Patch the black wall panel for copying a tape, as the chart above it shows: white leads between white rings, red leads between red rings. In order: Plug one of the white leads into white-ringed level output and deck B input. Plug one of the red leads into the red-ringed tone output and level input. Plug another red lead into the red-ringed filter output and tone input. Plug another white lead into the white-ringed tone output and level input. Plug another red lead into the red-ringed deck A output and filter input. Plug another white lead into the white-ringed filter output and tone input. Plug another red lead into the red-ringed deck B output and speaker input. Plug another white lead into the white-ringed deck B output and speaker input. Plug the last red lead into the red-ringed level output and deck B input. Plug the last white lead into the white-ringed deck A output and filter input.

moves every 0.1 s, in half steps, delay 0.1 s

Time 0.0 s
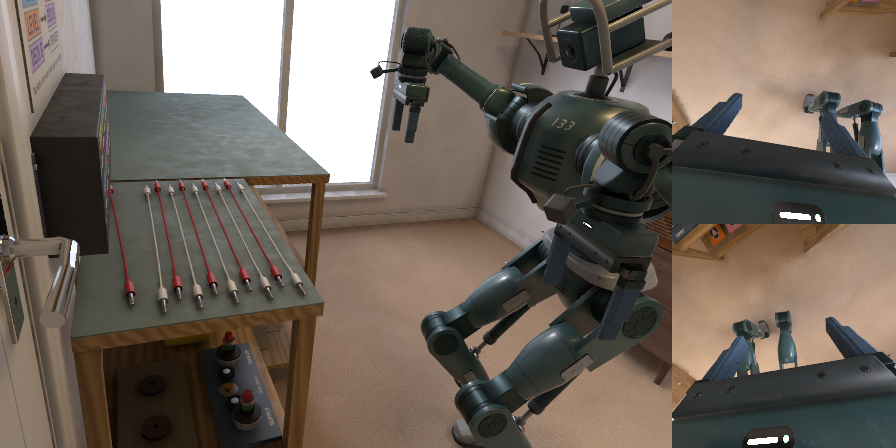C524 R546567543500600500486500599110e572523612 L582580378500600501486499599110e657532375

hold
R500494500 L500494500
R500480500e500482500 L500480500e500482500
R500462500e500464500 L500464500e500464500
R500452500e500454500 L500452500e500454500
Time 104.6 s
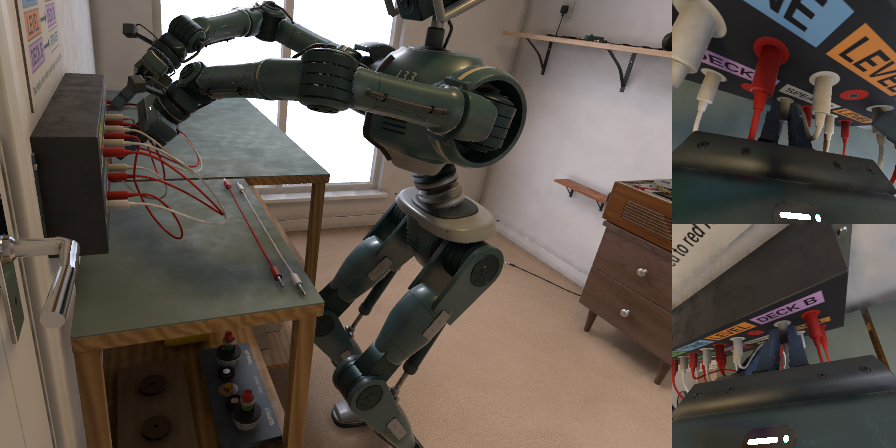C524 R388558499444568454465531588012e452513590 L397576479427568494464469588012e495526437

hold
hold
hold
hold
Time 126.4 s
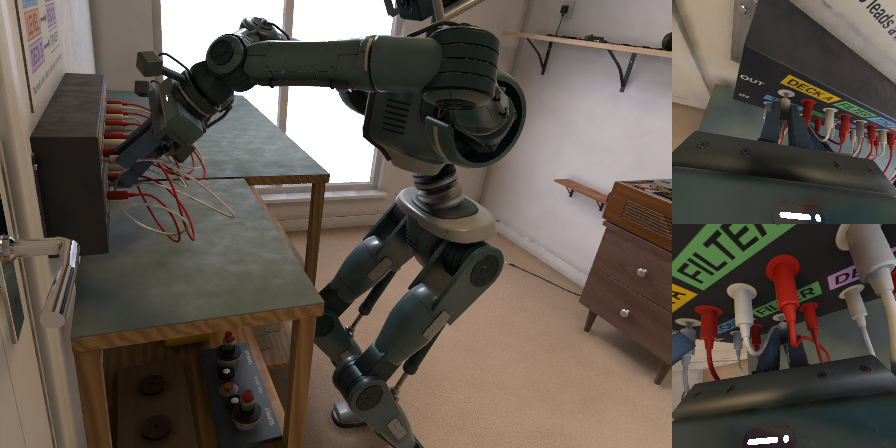C524 R415575439444568453464531588012e454522537 L423558419427568494464469588012e534512398

R470502488 L469500486
R479502494 L480500490
hold
hold
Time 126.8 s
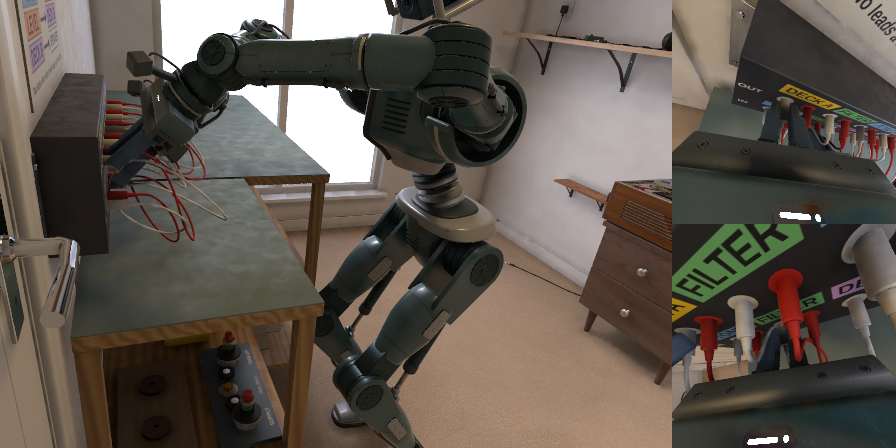C524 R412575438444568453464531588012e454523536 L421558418428569495464469588012e532512399

R481502494
hold
R484502494 L482500491
R492500497 L491500495
R496500500498500501514 L495500498498498505514
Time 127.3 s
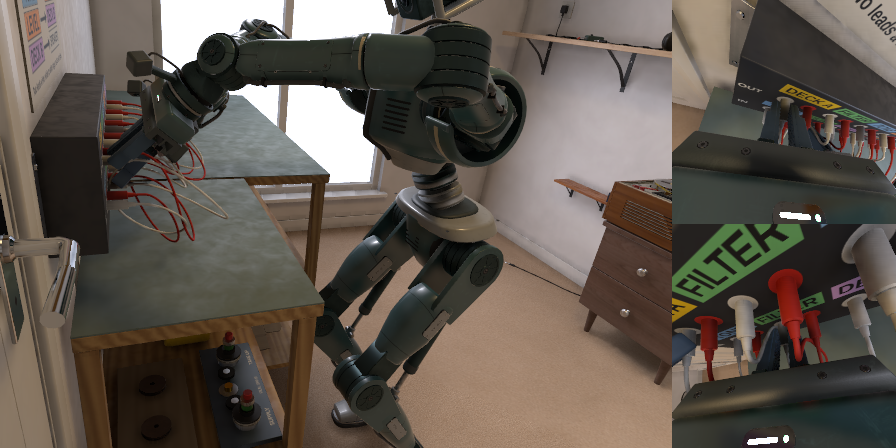C524 R412575438444568453464531588012e454523536 L421558418428569495464469588012e532512399

L496500500
R497500499 L496500500499500503500
hold
hold
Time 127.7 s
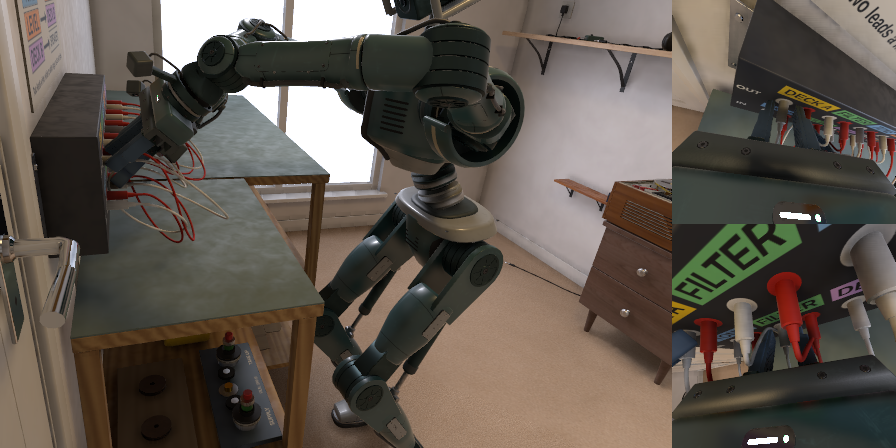C524 R412575438443568453464531588026e454522536 L420558418426567494464469588026e533512399

hold
R504496503 L504498500
R513486509 L512492501
R528470522 L524484504
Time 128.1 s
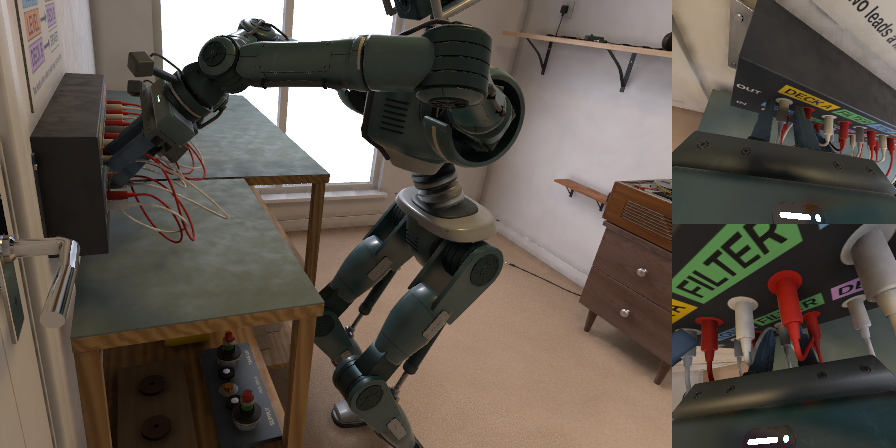C524 R412575438443567453464531588026e454522537 L421558418426567494465469588026e533512398

R546452535 L537476507501500497500
R560438546 L546468509
R567432552 L552464510
R567434556502500499500e509438551 L552464515499502498500
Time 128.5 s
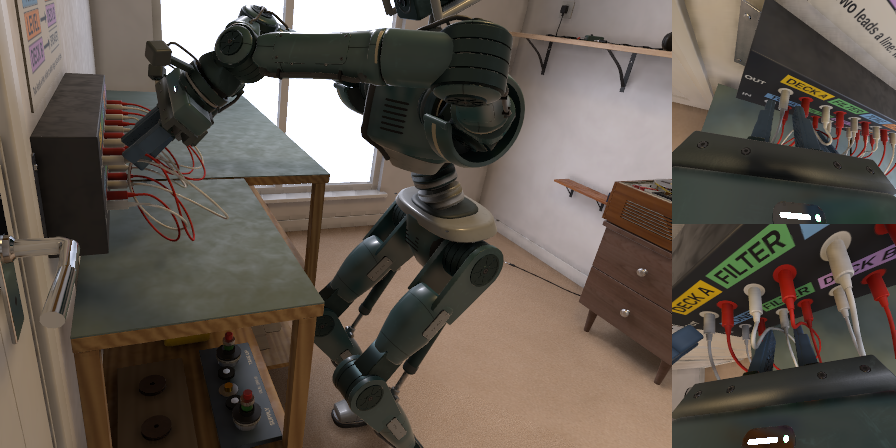C524 R421567445443567453464531588026e453514544 L427554419427568494464469588026e539510396

R558436561504500500500e513440554 L548466521498502496500
R539442572507500501500e514448560 L542468531494500496500
R517450585512500503500 L534470546489500496500e507466514
R500456596516500506500 L526472558486500494500e493456526
